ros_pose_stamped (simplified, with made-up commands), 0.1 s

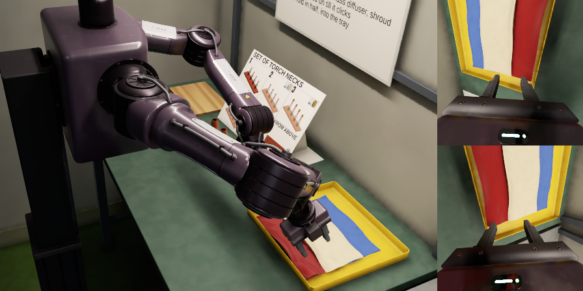R 477 -308 97, 43 1 -90, 90 1 43, 59. L 476 -106 97, 42 0 -91, -91 0 -42, 46. Base. Camera -146 -1018 970, 37 75 -54, 91 -42 3
right_pose: {position: {x: 0.4772, y: -0.3075, z: 0.0967}, orientation: {x: 0.687, y: 0.692, z: 0.157, w: 0.155}}
right_gripper: {position: 0.0591}
left_pose: {position: {x: 0.4755, y: -0.1055, z: 0.0970}, orientation: {x: -0.691, y: 0.689, z: -0.153, w: 0.154}}
left_gripper: {position: 0.0461}
base: {forward: 0.0000, left: 0.0000, turn_left: 0.000}

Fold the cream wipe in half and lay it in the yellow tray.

right_pose: {position: {x: 0.4557, y: -0.3075, z: 0.1294}, orientation: {x: 0.693, y: 0.698, z: 0.127, w: 0.127}}
right_gripper: {position: 0.0899}
left_pose: {position: {x: 0.4541, y: -0.1059, z: 0.1290}, orientation: {x: -0.699, y: 0.693, z: -0.123, w: 0.128}}
left_gripper: {position: 0.0789}
